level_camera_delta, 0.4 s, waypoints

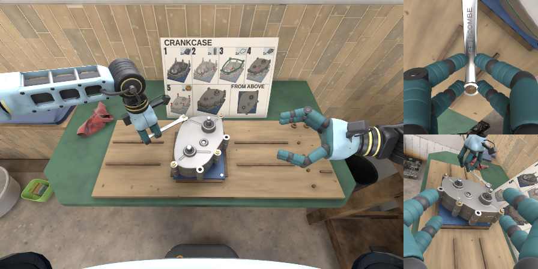R 190 354 241, -93 27 26, 16 -34 93, 70, tips 18 -43 129, 19 43 130, -19 43 129, -19 -43 130. L -166 487 336, 0 100 0, 58 0 -82, 6, tips 19 11 131, 19 -11 130, -19 -14 130, -19 14 131. Base. Head 0 55. Camera 608, 0 82 57, 100 0 0

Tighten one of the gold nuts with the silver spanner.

R500500500500500500500t500500501m500499500 L474499563501557500494t500476488i500538472m500538473r500460472 B500500500 E500500
